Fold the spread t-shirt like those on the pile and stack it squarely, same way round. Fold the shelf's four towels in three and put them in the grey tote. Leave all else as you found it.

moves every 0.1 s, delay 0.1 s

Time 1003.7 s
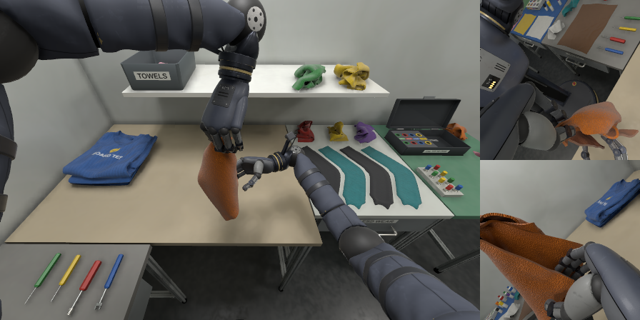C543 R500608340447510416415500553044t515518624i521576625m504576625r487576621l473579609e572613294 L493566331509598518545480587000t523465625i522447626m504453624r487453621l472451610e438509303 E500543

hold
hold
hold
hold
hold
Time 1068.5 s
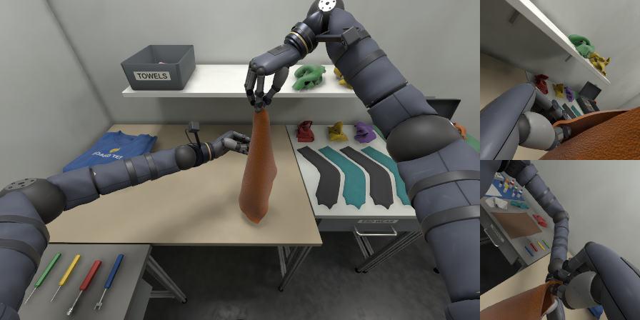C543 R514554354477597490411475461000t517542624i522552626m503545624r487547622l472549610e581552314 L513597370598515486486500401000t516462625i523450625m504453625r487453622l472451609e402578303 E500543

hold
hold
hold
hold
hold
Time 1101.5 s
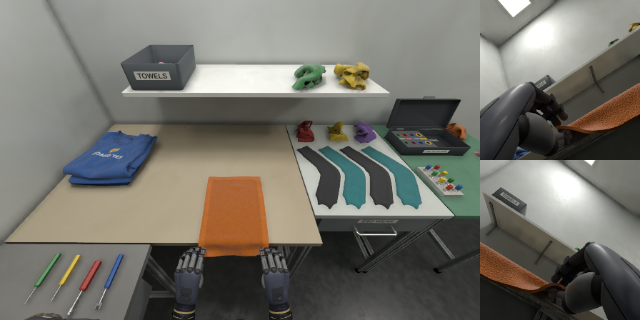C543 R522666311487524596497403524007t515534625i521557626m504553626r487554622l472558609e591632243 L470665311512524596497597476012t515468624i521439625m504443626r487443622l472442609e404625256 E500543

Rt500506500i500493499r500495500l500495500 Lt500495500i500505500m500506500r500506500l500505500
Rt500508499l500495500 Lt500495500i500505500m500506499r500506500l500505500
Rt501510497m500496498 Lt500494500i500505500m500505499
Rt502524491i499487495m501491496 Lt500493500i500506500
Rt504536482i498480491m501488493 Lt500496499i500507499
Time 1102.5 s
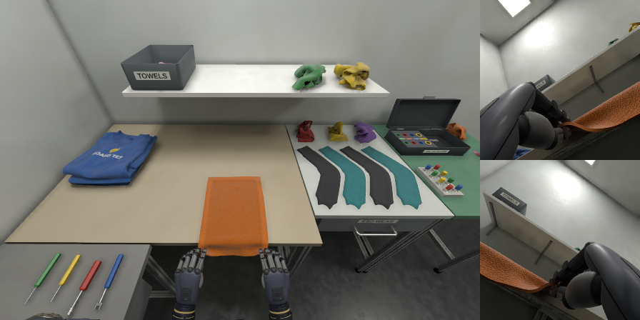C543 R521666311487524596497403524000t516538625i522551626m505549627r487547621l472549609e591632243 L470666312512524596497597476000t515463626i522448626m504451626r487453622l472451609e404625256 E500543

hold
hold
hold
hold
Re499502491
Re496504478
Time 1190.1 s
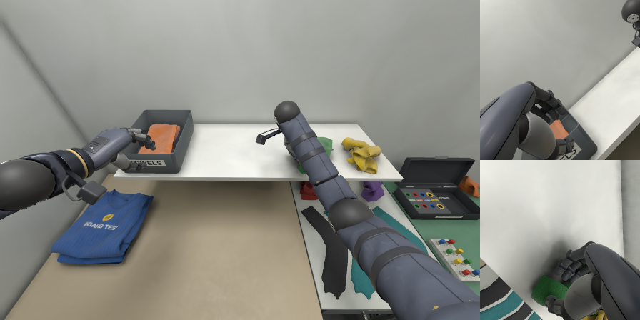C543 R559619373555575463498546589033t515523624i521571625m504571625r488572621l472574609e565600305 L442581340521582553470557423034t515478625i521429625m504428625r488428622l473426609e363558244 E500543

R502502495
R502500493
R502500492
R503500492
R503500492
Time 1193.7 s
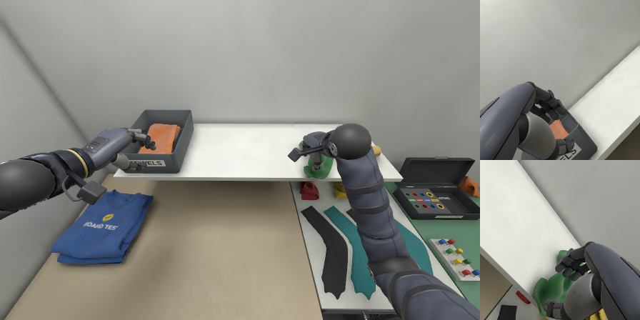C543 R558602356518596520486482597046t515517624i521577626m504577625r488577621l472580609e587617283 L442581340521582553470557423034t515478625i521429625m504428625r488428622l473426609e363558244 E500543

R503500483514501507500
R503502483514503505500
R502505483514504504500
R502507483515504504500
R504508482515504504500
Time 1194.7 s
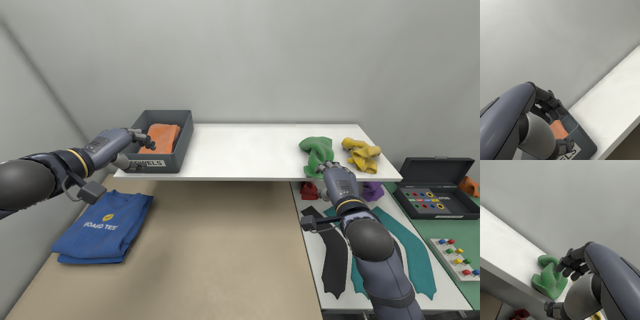C543 R562609339508574566504433574046t515517624i521577626m504577625r488577621l472580609e586634231 L442581340521582553470557423034t515478625i521429625m504428625r488428622l473426609e362558244 E500543

R503510489509503502500
R502508493506502502500
hold
R501502500501500500500
hold
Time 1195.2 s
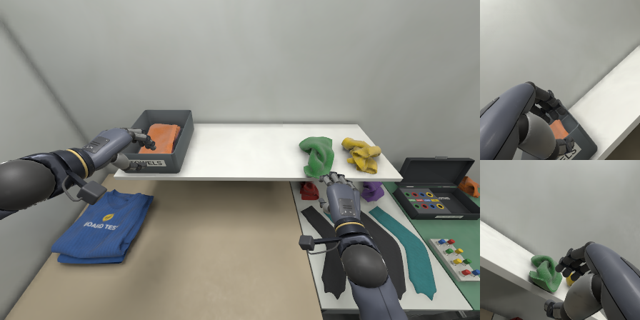C543 R563612335509566575508425565046t515517624i521577626m504577625r488577621l472580609e577634213 L442581340521582553470557423034t515478625i521429625m504428625r488428622l473426609e363558244 E500543

hold
R501500502500499500500t500504500i500495500m500496500r500496500l500495500
R503500506501499500500t500505500m500495500l500494500
R505501511503498500500i500495500m500495500r500496500
R506503516503497500500t500503500m500499500r500497500
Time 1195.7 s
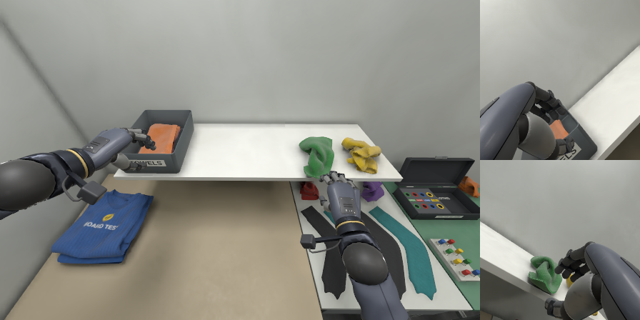C543 R564612337508565576507424564038t515520624i521573626m504573625r488574621l472575609e578634214 L442581340521582553470557423034t515478625i521429625m504428625r488428622l473426609e363558244 E500543

R507505519504496500500t501512498i500493499m500497499
R506507520505496500500t500502500i500498500m500499500
R505508520505496499500t500508498i500495499m500496499
R503508520504496499500t499495501i500503500m500501500
R501510519
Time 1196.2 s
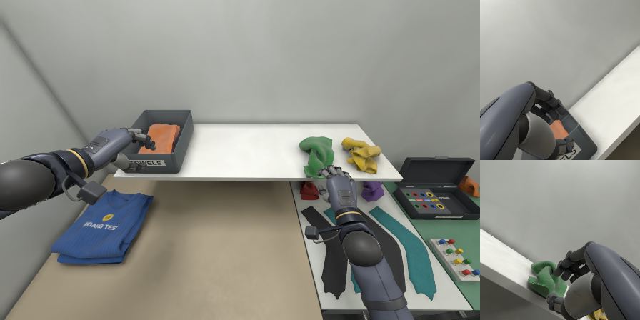C543 R567615347503558581502419558026t516528623i521568625m504570625r488572621l472574609e583634220 L442581340521582553470557423034t515478625i521429625m504428625r488428622l473426609e363558244 E500543

R500512518501499500500m500502501
R500512517
R500510515
R500508510
R500505506
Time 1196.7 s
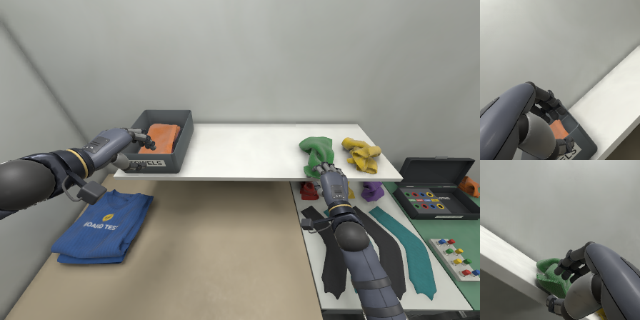C543 R567621356502557582501418557034t515523624i521571625m504572626r488572621l472574609e582635227 L442581340521582553470557423034t515478625i521429625m504428625r488428622l473426609e363558244 E500543

R500502503
hold
hold
Rt500504500i500497500m500495500r500497500l500495500
Rt500505500i500496500r500496500
R501500501m500494500l500495500
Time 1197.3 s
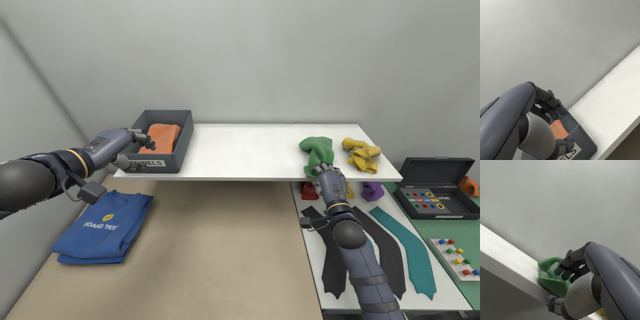C543 R567622357502557582501418557033t515523624i521571625m504571626r488571621l472573609e581636228 L442581340521582553470557423034t515478625i521429625m504428625r488428622l473426609e363558244 E500543

Rt500504500i500496500m500494500r500496500l500495500
R500500500t500504500i500496500m500494500r500496500l500495500
Ri500496500m500494499r500496500l500495500
Rt500504500i500496500m500494499r500496500l500495500
Rt500504500i500496500m500495500r500496500l500495500
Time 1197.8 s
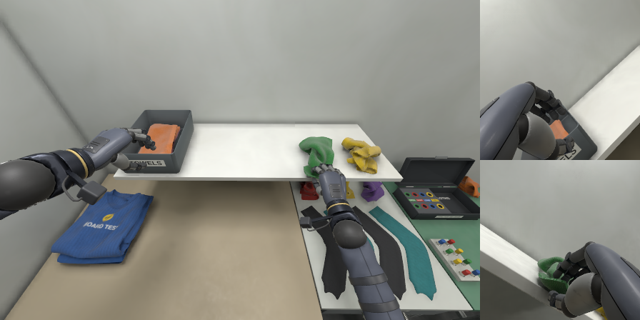C543 R567622358502557582501418557017t515531624i521564625m504560625r488564621l472564609e581636228 L442581340521582553470557423034t515478625i521429625m504428625r488428622l473426609e363558244 E500543

Rt500504500i500496500m500496500r500496500l500495500
Rt500504500i500496500m500496500r500496500l501495500
Rt500504500i500496500m500495500r500496500l501495500
Rt500504500i500496500m500495500r500496500l500495500
Rt500504500i500496500m500495500r500496500l500495500
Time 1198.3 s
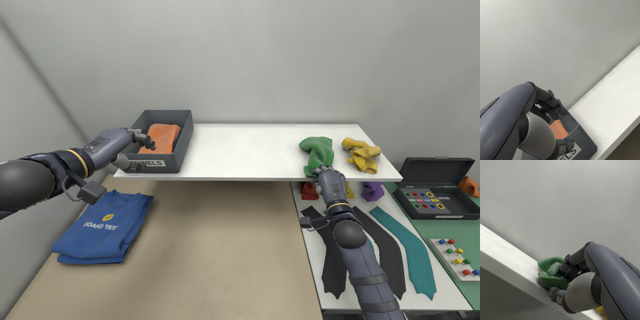C543 R567622358502557582501418557006t515536624i521558625m504554625r488559621l473557609e581636228 L442581340521582553470557423034t515478625i521429625m504428625r488428622l473426609e363558244 E500543

Rt500504500i500495500m500495500r500496500l500495500
Rt500506500i500495500m500495500r500496500l500495500
Rt500507499i500494499r500496500
Rt500504499i500493499r500496500
Ri500493498r500496500
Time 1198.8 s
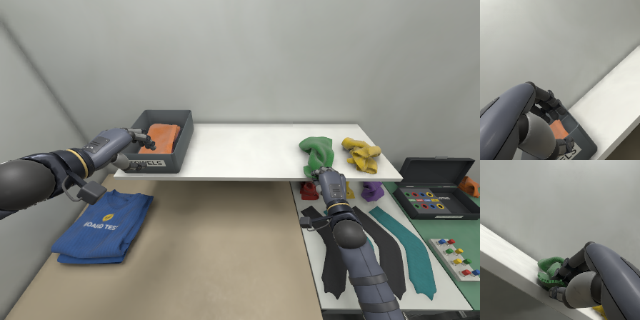C543 R567622358502557582501418557001t515536626i521554626m503550627r488552621l472549609e581636228 L442581340521582553470557423034t515478625i521429625m504428625r488428622l473426609e363558244 E500543

Rt500506498r500495500
Rt502520494i499492497m501493497
Rt504533487i498487494m501490495
Rt505542480i498481491m502487493
Ri498480490
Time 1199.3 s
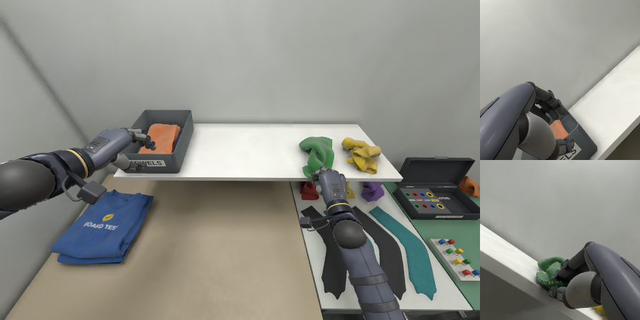C543 R567622358502557582501418557000t515537626i521552626m503549627r488547621l472549609e581636228 L442581340521582553470557423034t515478625i521429625m504428625r488428622l473426609e363558244 E500543

Rt505538480
hold
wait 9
R500495500499500500500
R499488500498499500500
R497480500496499500500e524492513
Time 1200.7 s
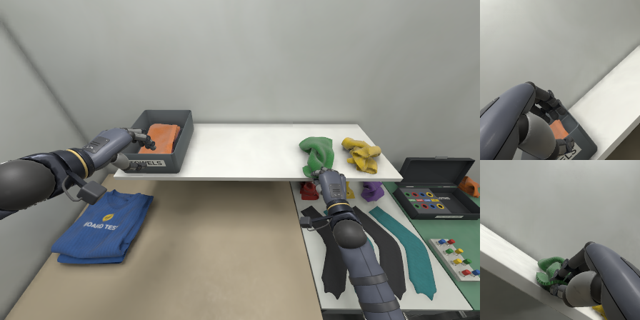C543 R567622358502558582501418558000t515541625i522552626m502549627r488547621l472549609e582636229 L442581340521582553470557423034t515478625i521429625m504428625r488428622l473426609e363558244 E500543

R495473500494498500500e529490519
R494467501493498500500e529487526
R492465501493498500500e527485531
R490464501493497500500e524484535
R489464500492496500500
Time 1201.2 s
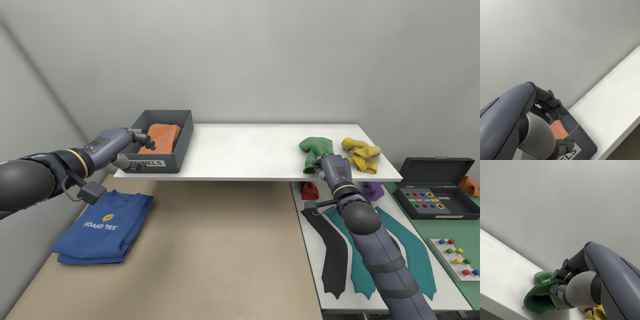C543 R564607358499566575499425566000t515541625i522552626m502549627r488547621l472549609e596630240 L442581340521582553470557423034t515478625i521429625m504428625r488428622l473426609e362558244 E500543

R488465500493496500500
R487465501493495499500
R485466502493495499500
R484466502494495499500
R482466502494495500500
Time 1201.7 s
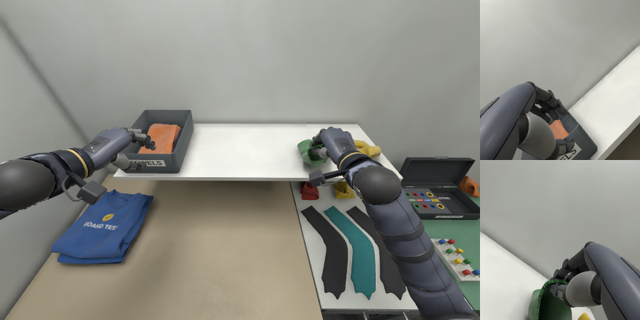C543 R557588358494575566493434575000t515541625i522552626m502549627r488547621l472549609e603620262 L442581340520582553470557423034t515478625i521429625m504428625r488428622l473426609e363558244 E500543

R482466502494495499500
R482466502494495499500
R482467501494495499500
R483467499494495499500
R483467496494494499500
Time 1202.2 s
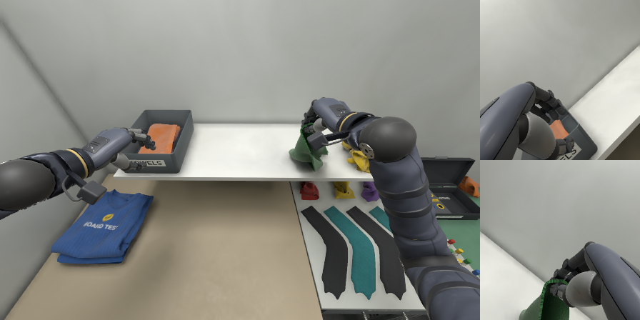C543 R549572359490582557486442580000t515541625i522552626m502549627r488547621l472549609e599607285 L442581340520582553470557423034t515478625i521429625m504428625r488428622l473426609e363558244 E500543

R483468494494494499500
R484469492494494499500
R484471491495494499500
R486474491495495499500
R490481493496497499500
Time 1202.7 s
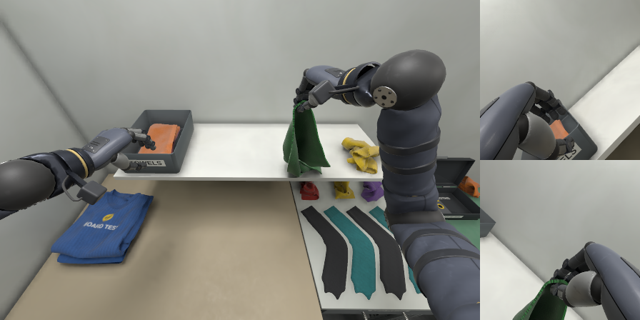C543 R538554355486588545475453584000t515541625i522552626m502549627r488547621l472549609e592591301 L442581340521582553470557423034t515478625i521429625m504428625r488428622l473426609e363558244 E500543

R494488495498498499500e500483507
R497494497
hold
hold
hold
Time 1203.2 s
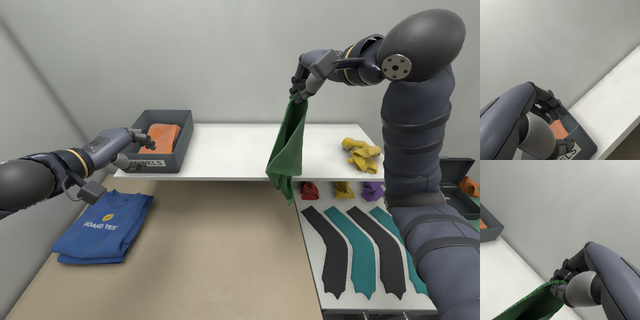C543 R535548353486590542471456585000t515541625i522552626m502549627r488547621l472549609e591583305 L442581340521582553470557423034t515478625i521429625m504428625r488428622l473426609e363558244 E500543

hold
R500500500
hold
hold
hold
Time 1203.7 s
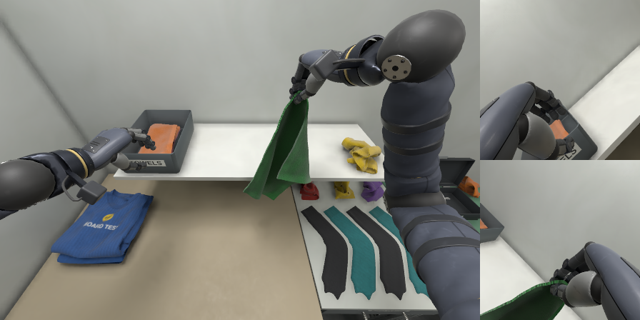C543 R535548353486590542471456585000t515541625i522552626m502549627r488547621l472549609e591583305 L442581340521582553470557423034t515478625i521429625m504428625r488428622l473426609e363558244 E500543

hold
hold
hold
hold
hold
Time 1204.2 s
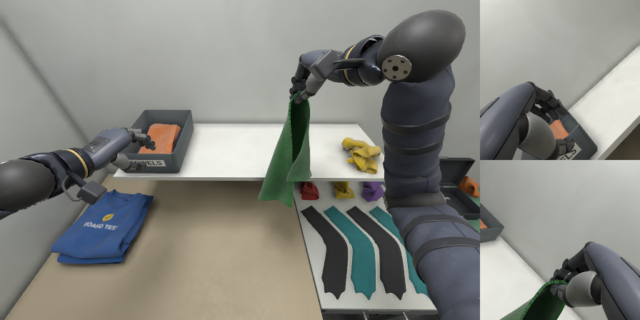C543 R535548353486590542471456585000t515541625i522552626m502549627r488547621l472549609e591583305 L442581340521582553470557423034t515478625i521429625m504428625r488428622l473426609e363558244 E500543

hold
hold
hold
hold
hold
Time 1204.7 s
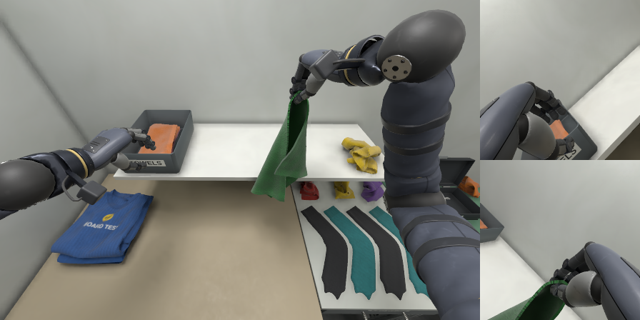C543 R535548353486590542471456585000t515541625i522552626m502549627r488547621l472549609e591583305 L442581340521582553470557423034t515478625i521429625m504428625r488428622l473426609e363558244 E500543

hold
hold
hold
hold
hold
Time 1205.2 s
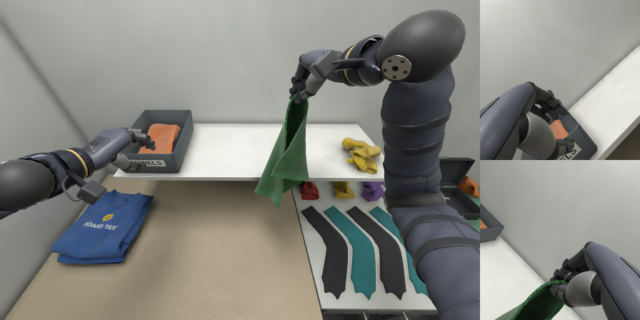C543 R535548353486590542471456585000t515541625i522552626m502549627r488547621l472549609e591583305 L442581340521582553470557423034t515478625i521429625m504428625r488428622l473426609e363558244 E500543

hold
hold
hold
hold
hold
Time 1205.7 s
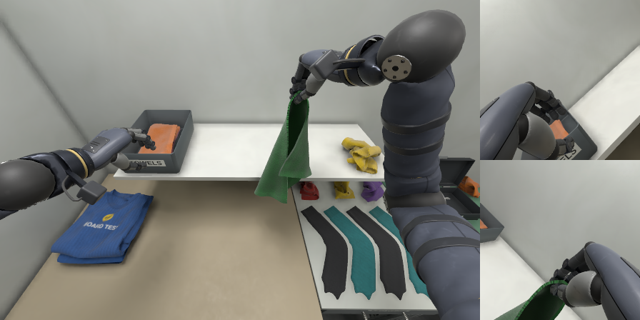C543 R535548353486590542471456585000t515541625i522552626m502549627r488547621l472549609e591583305 L442581340521582553470557423034t515478625i521429625m504428625r488428622l473426609e363558244 E500543

hold
hold
hold
hold
hold
